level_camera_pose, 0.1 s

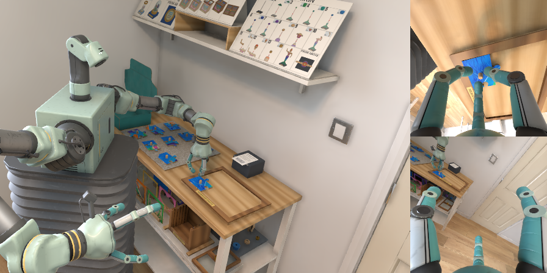R -90 567 629, 70 19 69, 71 -2 -71, 142, tips 0 -82 147, 71 41 147, -71 41 147. L 72 823 1299, 0 100 -1, 61 1 79, 26, tips 0 20 146, 18 -11 146, -19 -11 146. Base. Camera 1710, 6 44 89, 99 -12 0
R478642407570519569571498429142t500500500i500500500m500500500 L518706575500600499561501579026t500500500i500500500m500500500 B500500500

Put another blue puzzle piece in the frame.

L506705588500600499561501579032t500503500i503498500m498500500
